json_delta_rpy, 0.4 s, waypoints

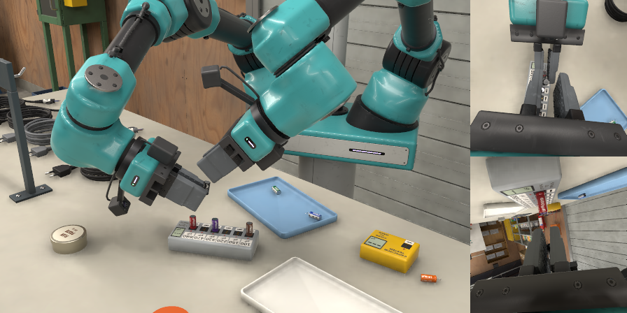R 775 -66 84, -20 84 -50, -98 -22 2, 8. L 769 -38 136, 8 -74 -67, -99 -10 0, 18. Camera 1389 225 435, -86 -32 -39, -35 94 -1

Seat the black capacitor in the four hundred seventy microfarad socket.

{"right": {"position": {"x": -0.1, "y": 0.2, "z": -0.1}, "grip": 0.00}, "left": {"position": {"x": 1.5, "y": -12.3, "z": -10.4}, "rotation": {"roll": -0.4, "pitch": -0.8, "yaw": -5.8}}}
